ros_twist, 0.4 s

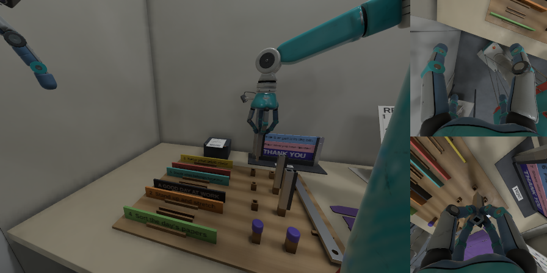R 336 -548 182, -1 1 -100, -82 -57 1, 17, tips 0 -15 122, 11 0 123, 0 15 122, -13 0 122. L 419 6 325, 0 0 -100, 0 -100 0, 126, tips 0 73 123, 73 0 123, 0 -73 123, -73 0 123. Base. Head -46 17. Camera 142 -67 311, 66 -68 -30, -72 -70 0

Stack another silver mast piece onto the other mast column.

right_twist: {linear: {x: -0.058, y: -0.099, z: 0.059}, angular: {x: 0.03, y: -0.01, z: 1.19}}
right_gripper: {position: 0.002}
right_thumb: {thumb_x: 0.000, thumb_y: 0.000, thumb_z: 0.000}
right_index: {index_x: 0.000, index_y: 0.000, index_z: 0.000}
right_middle: {middle_x: 0.000, middle_y: 0.000, middle_z: 0.000}
right_ring: {ring_x: 0.000, ring_y: 0.000, ring_z: 0.000}
left_twist: {linear: {x: 0.000, y: 0.000, z: 0.000}, angular: {x: 0.00, y: 0.00, z: 0.00}}
left_gripper: {position: 0.126}
left_thumb: {thumb_x: 0.000, thumb_y: 0.000, thumb_z: 0.000}
left_index: {index_x: 0.000, index_y: 0.000, index_z: 0.000}
left_middle: {middle_x: 0.000, middle_y: 0.000, middle_z: 0.000}
left_ring: {ring_x: 0.000, ring_y: 0.000, ring_z: 0.000}
cmd_vel: {linear: {x: 0.000, y: 0.000}, angular: {z: 0.000}}
head: {pan: 0.00, tilt: 0.00}
